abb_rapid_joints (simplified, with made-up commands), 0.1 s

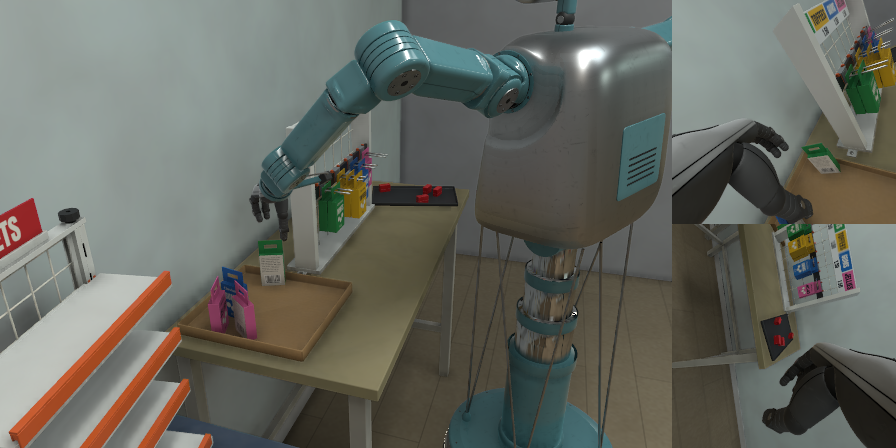R joints 39 101 -81 120 -38 -6 71, 358 -438 152, 44 -28 -85, 59 80 4, 24, tips 15 20 124, 15 74 126, 6 43 74. L joints 30 112 -73 98 20 21 78, 335 574 215, 17 -12 -98, -98 6 -18, 72, tips 15 -3 125, 24 -90 125, 6 -90 125. Torso joints 376. Base. Camera -626 1159 703, 72 -57 -40, -63 -78 -4
T_ROB_R: MoveAbsJ [39.5,100.6,-81.5,120.3,-37.6,-6.3,70.8], v10, fine, tool0;
T_ROB_R: g_MoveTo 24.2;
T_ROB_R: Set_thumb [15.2,19.5,124.5];
T_ROB_R: Set_index [15.1,74.1,125.7];
T_ROB_R: Set_middle [6.1,43.4,74.2];
T_ROB_L: MoveAbsJ [29.9,111.8,-73.2,98.3,20.0,20.8,78.1], v10, fine, tool0;
T_ROB_L: g_MoveTo 71.7;
T_ROB_L: Set_thumb [15.0,-3.5,124.6];
T_ROB_L: Set_index [24.0,-90.1,125.3];
T_ROB_L: Set_middle [6.0,-90.2,125.2];
Set_torso [376.3];
Set_base [0.0,0.0,0.0];

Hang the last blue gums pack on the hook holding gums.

T_ROB_R: MoveAbsJ [39.5,100.5,-81.5,120.2,-37.6,-6.3,70.8], v10, fine, tool0;
T_ROB_R: Set_thumb [15.7,19.1,124.4];
T_ROB_R: Set_index [15.1,74.2,125.6];
T_ROB_R: Set_middle [6.0,43.3,74.2];
T_ROB_L: MoveAbsJ [19.8,106.4,-64.6,86.1,16.6,21.3,90.3], v500, fine, tool0;
T_ROB_L: g_MoveTo 72.3;
T_ROB_L: Set_thumb [15.0,-2.9,124.6];
T_ROB_L: Set_index [23.3,-90.1,125.3];
T_ROB_L: Set_middle [6.0,-90.4,125.2];
